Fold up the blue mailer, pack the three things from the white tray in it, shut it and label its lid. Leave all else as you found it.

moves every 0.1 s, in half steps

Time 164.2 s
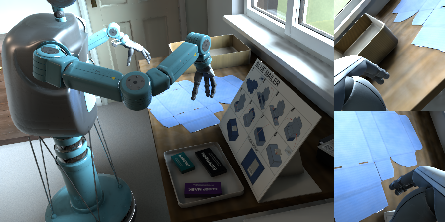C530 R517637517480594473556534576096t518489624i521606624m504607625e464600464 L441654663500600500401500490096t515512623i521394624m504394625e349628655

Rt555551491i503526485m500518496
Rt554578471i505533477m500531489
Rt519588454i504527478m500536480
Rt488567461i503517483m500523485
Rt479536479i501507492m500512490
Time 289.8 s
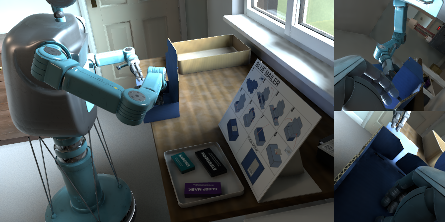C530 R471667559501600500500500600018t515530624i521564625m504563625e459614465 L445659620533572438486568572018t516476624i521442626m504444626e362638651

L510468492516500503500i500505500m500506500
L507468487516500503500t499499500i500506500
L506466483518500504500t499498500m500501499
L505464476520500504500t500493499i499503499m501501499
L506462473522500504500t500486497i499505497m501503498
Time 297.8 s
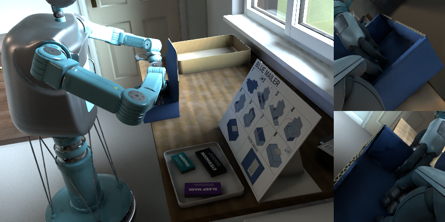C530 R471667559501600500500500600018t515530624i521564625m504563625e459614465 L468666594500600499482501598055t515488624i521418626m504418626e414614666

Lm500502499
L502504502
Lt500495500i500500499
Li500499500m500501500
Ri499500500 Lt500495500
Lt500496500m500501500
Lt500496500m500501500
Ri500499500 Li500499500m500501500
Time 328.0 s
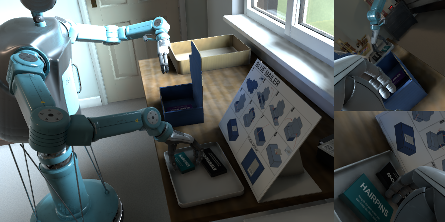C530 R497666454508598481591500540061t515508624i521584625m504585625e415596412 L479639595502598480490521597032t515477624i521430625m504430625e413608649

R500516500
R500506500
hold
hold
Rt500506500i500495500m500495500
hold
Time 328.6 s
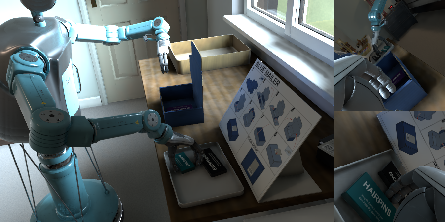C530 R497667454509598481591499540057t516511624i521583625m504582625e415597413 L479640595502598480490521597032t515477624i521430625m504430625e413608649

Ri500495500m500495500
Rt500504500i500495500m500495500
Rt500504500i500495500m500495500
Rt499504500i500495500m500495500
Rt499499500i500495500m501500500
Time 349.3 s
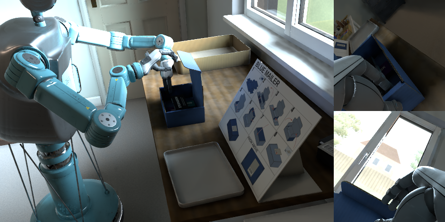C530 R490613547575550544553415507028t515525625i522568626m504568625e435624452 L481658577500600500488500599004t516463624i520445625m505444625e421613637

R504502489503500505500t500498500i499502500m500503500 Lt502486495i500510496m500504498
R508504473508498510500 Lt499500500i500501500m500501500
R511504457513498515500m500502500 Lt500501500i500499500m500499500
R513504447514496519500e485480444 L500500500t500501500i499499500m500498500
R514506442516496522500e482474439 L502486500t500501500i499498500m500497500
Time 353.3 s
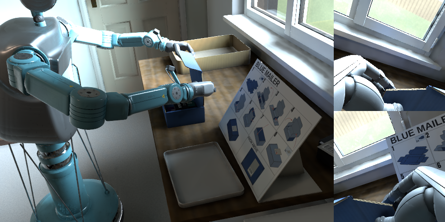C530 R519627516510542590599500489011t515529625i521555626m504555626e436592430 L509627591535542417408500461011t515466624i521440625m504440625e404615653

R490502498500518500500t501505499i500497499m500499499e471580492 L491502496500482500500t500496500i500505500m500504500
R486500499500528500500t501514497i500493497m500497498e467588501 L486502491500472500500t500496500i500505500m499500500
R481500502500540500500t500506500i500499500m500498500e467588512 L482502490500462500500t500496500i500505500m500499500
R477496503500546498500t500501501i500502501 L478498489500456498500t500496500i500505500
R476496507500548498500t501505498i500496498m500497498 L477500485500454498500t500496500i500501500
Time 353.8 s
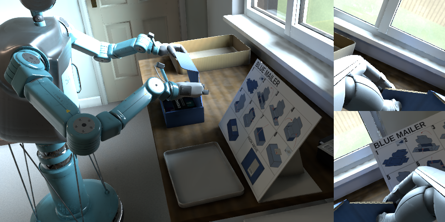C530 R515628515539543581590500457002t515535625i521551625m504553626e428614431 L505627589560542432425500434003t515461625i521446626m504441625e399628645

R473498513500546498500t502515494i499490495m500494496 L475500481500452500500t501493498i500506498m500503499e502560431
R468498518500544498500t503521491i499487493m501492494 L475502474500454500500t502485494i499512495m500506498e509552426
R464500527499542496500t503519492i499488494m501492495 L472502466503456496500t503479490i499517492m500509496e512546419
R462502537496540491500i498487494m501490495 L472504458505460495500
R459508543496534489500t503518493 L471510451508466491500t503481492i497517492m500510496
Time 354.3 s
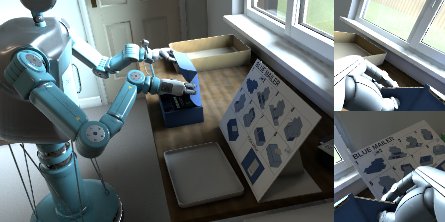C530 R507628519570541558565496425000t516538623i524550625m505551624e428628445 L498627584583541462457503410000t516457623i528447626m504442625e400641626

R459512543497528487500i496485493m500492496e502538572 L470514447509470487500t503483493i493518492
R458520538497522483500m500495498e495532556 L469520451507478485500t502482492m501508497
R459526532498514479500 L468528459506484483500i494520491
R458536524502506480500 L469538473504492480500m501505498
R462542517506502481500 L469544480500498478500i502519492m500504498
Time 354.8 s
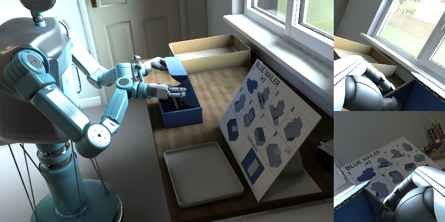C530 R498632522586527544548487413000t517538623i519552625m504550624e424637456 L490632577594527480476512404000t517458623i521444626m505446624e395649612

R465548513508496481500 L470548486498502479500e459514510
R469552510508494481500 L474552487496502479500e465510511
R476554507508492483500 L477556491496504481500
R480552506507492485500t500518493i501483493 L481554494497506483500
R485544505506492489500i501482492 L487546495498506489500
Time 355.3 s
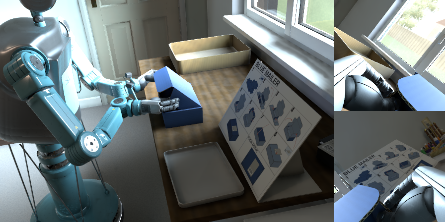C530 R490643521588507546547486413000t516538623i518552625m504551625e415643455 L483643576598507479478514403000t516458623i517445626m504445624e386652615

R491534506503494495500e480512498 L493536496499504494500t500481491i502520491
R494522507 L496524497
Lm500503499
Lt495478491i494518492m500500501
hold
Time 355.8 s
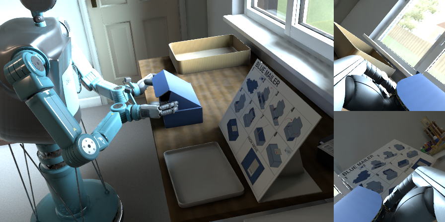C530 R489645521588504547547486413000t516537623i519551625m504550624e412645454 L482646576598504479479513403000t518459624i521445626m504446624e384652615

Rt500514495i500486494m500496498
Rt500505498i500496498m500499499 Lt499479491i501521491m500502499
Rt501500500i501501500m500501500
Rt500499500i501501500m500501500
Rt500498500i501501500m500502500 Li502519491
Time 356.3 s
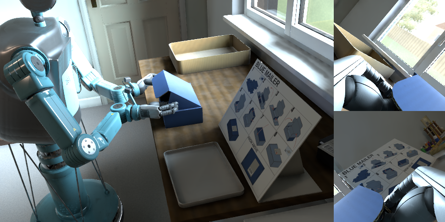C530 R489646521588505547547487413002t516536624i518554626m504552625e412645454 L482645576598504479478513403000t515459624i518445626m504445625e384652615

Rt500498500i500502500m500502500
Rt500494500i500507500m500508500
Rt499489501i501517500m500512500
Rt499484501i502523499m501518500 L501502496t494479490i494518492
Rt499484500m500517500
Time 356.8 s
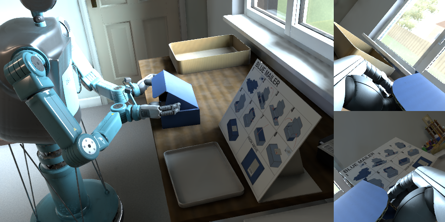C530 R489646522588506548548486414035t515522625i520574625m504569625e412645454 L482646575597505478478513403000t517459624i520446626m504446624e384652615

Rt500490500i501508499m500512500 Li496520491
Rt500497500i501500500
hold
hold
hold
R498500500500498500500
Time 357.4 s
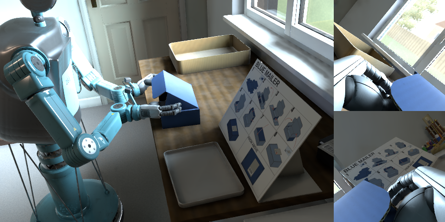C530 R489646522587506548549486414046t515516624i521577625m504578625e412645454 L482646576597505478478513403000t517460624i522446626m504446624e384652615

hold
R495502497500496500500
R493502496500494500500
R487500495500492500500e485500483 Lt497479491m500501500
R481500494500490500500e480498476
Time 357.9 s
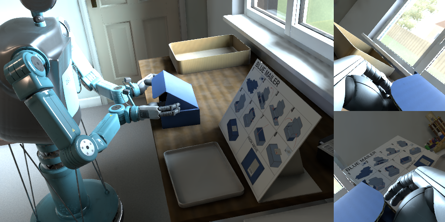C530 R487646522585506552552486416046t515516624i521577625m504578625e411644451 L482646576597505478478513403000t517460624i522446626m504446624e384652615

R466500489498482502500e476492456
R457500483497474505500e468482434
R460496465493470513500e460468414
R474488448490470520500e461450402
R489476443480468527500e474430399
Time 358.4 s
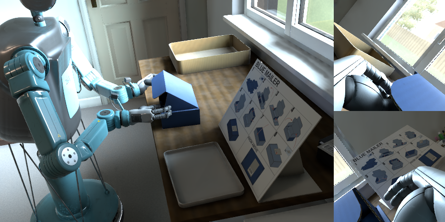C530 R478646516573514567569488428046t515516624i521577625m504578625e402637433 L482646576597505478477513403000t517460624i522446626m504446624e384652615

R502460451472466525500e494416409
R506440481462466517500
R505426513455464511500
R505424536450464506500
R507432548450466504500 Lt496479491m500499500
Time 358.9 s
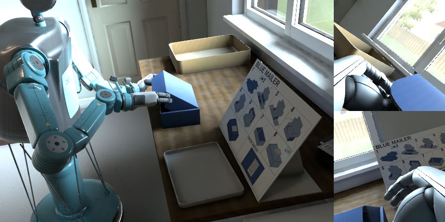C530 R478631513543551574590481461046t515516624i521577625m504578625e410617418 L482646576597505478477513403000t517460624i522446626m504446624e384652615

R507454575452468505500e596468548
R507472606456468505500e612486584
R507484624458470504500e616490613 Li498519491m500505497
R509490628458472504500e607480628
R508494622463474503500e587472626
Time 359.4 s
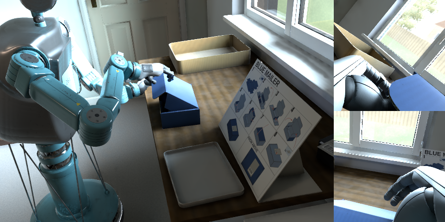C530 R479624539522580556597476497046t515516624i521577625m504578625e438611442 L482646575597505478478513403000t515459624i519446626m504447623e384652615

R505500607469476504500e561470612 Li501520491m500503499
R502518570479484502500
R500530533490492500500
R500532508
R500524502
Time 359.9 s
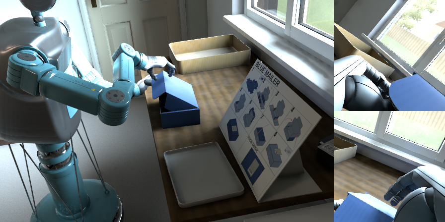C530 R479629555514589544597478514046t515516624i521577625m504578625e446609458 L482646575597505478478514404000t515460624i520446626m504447624e384652615

R500516498
R500506498
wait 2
Lt498489496i500510496m500501499
Lt500499500i500501500m500501500
Lt500501500i500499500m500499500
Lt500501500i500499500m500498500
Lt499502500i500498500m500497500
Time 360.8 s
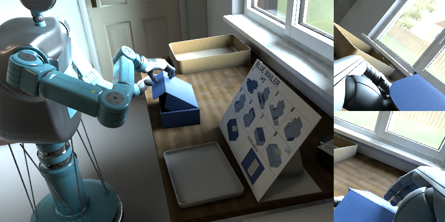C530 R479631555514588545597478513046t515516624i521577625m504578625e445610458 L482646576597505478477514404002t516462625i520444626m504446624e384652615

Lt499502499i500498499m500497500
Lt499508500i500489500m500491501
Lt500510500i500488499m500489501
Lt500509500i501492500
Lm500496501
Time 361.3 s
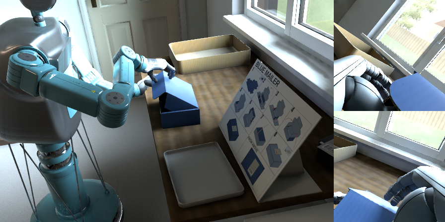C530 R479631555514588545597478513046t515516624i521577625m504578625e445610458 L482646575597505477477514404023t515471624i520433625m504434625e384652615

hold
hold
L500500500500502500500
L498500500500506500500
L496500501500510500500
L492500500500514500500
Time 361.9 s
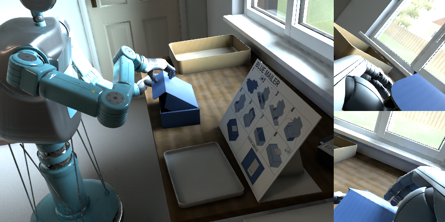C530 R479631555514588545597478513046t515516624i521577625m504578625e445610458 L482646575596505474473514405026t515473624i521432626m504433625e383651618

L482500500500520502500
L467500501502524502500
L456500507503528507500e469476571
L451496519502530511500e468462587
L459494539505530517500e464446599
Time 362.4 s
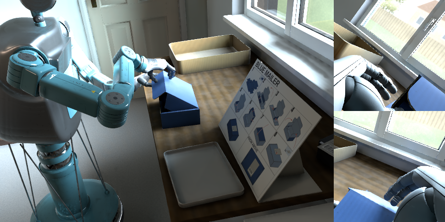C530 R479631555514588545597478513046t515516624i521577625m504578625e445610458 L472646576588510453452513413026t515474624i521432626m504433625e376646634

Rt499499499 L474486560511532525500e462428605
Rt499500499 L488486559520534520500e465426591
Rt499500500 L502492541530534502500m500499500e472444560
L514498523540534484500e476472528
L518502510544536474500e475500503
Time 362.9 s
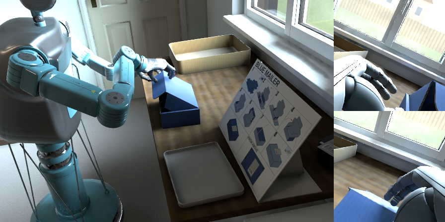C530 R479631555514588545597478513046t515516624i521577625m504578625e445610458 L469645587569530434428526436026t515474624i521432626m504433625e368631653

L520506504545536470500e473520482
L518506502542534472500e470540459
Rt500500501 L516504501540532473500e464572415
L514510503537528477500e472584388
L511512506537526479500
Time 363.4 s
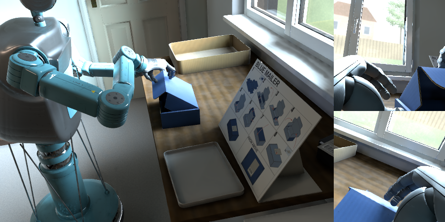C530 R479631555514588545597478513046t515516625i521577625m504578625e445610458 L474647588557541429425562476026t515474624i521432626m504432625e360644638

Rt500500499 L513506505538530475500
L516502501540534471500
L518504500545536470500
L518504502547536471500
L518504502547538471500
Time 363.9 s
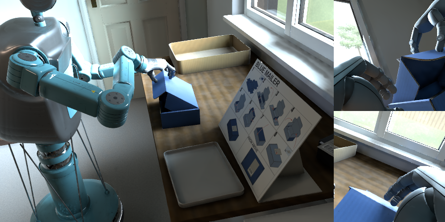C530 R479631555514588544597478513046t515516624i521577625m504578625e445610458 L477649589548556432444579525026t515474624i521432626m504432625e372647633

L516504501547538471500
L517508497544534472500
L514512491538528475500
L510514480526520483500
L506514469514512493500
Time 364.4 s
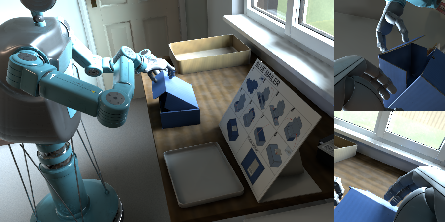C530 R479631555514588544597478513046t515516624i521577625m504578625e445610458 L481652587545568441475572564026t515474624i521432626m504432625e386642636

Rt500500501 L504512468505504497500e510508482
L503506476
L500504488
L501508496
L500512498
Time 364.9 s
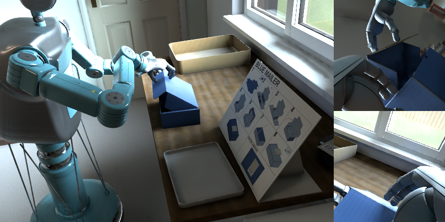C530 R479631555514588544597478513046t515516625i521577625m504578625e445610458 L482654582545568442477571566026t515474624i521433625m504432625e388643633

L500514498
R500504500501502496500 L500514498
R498512500500506488500
R502520498502508482500t500500499 L500510498502500502500
R508524500503508476500 Li500503499
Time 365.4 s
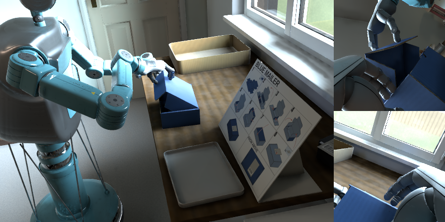C530 R479633555522587544595471510046t515516625i521577625m504578625e444613458 L482655582545568441477572566028t515474624i521430626m504432625e388644633

R516526501502506480500e490520500 L500508498i501504499
R522524500501502494500e498506500 Lm500501500
R526520501499500504500t499501500 Li501504500
R524516501498500508500 Li500505500
R514514501500500502500
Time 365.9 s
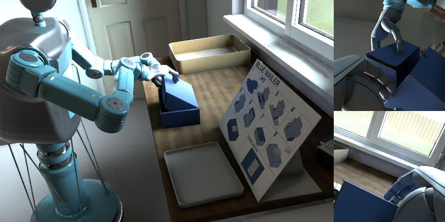C530 R484638555528585544594466508048t516515624i521577625m504578625e443615459 L482655582545568441477572566027t515474624i521431626m504433625e388644633

R502518498502500492500t499504500i500498500
R492526498501500484500t500508500i500496500m500498500 Li500506499
R486536497501500484500
R486536497m500497500
R488532498499502504500 Li500506499
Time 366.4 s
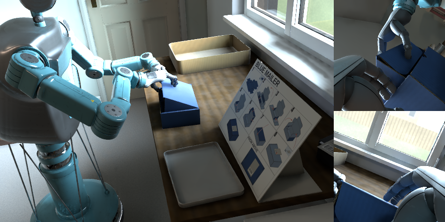C530 R482643555536581546590456508045t516517625i521574625m505580625e439621457 L482655582545568441477572566027t515474624i521431626m504433625e388644633

R494520499498502508500
R498514500t500504499 Li500506499
Rt500503499i500501500m499496500
Rt500502500i500502500 Li500506499
Rt500502500
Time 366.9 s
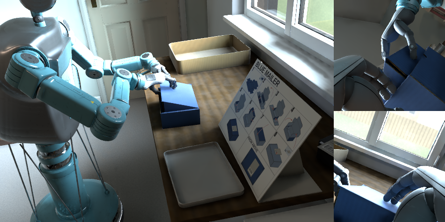C530 R481645555535582545590458507047t515515624i521575625m505581625e439622458 L482655582545568441477572565026t515474624i521432626m504433625e388644633

Rt500504500i499500500 Li500506499
Rt500508499i500498500m499495500
hold
hold
R497504495499500506500m500494499e503492496 Li501506499
R489502492500500510500e504490493
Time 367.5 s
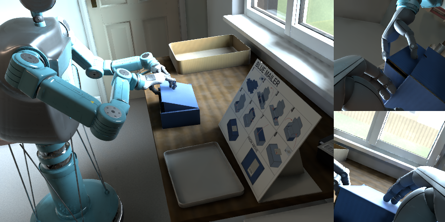C530 R480645555534583545591459507047t515516624i521574625m505583626e439621458 L482655582545568441477572565026t515474624i521432626m504433625e388644633

R480502490499500514500e502492490
R472504488498500520500 Li500507498
R471512490496500528500t500502500m499493499
R475520493497500534500t500495501i500504500
R482526496498500532500
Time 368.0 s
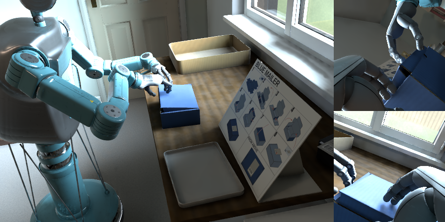C530 R473647552517588544597477508041t515521624i521574625m504580625e439620456 L482655582545568441477572565026t515474624i522433625m504433625e388644633

R490526498499500526500m500495500
R496522501499500516500 Li499506499m500499500
R498514500
R498512500
Li500507499
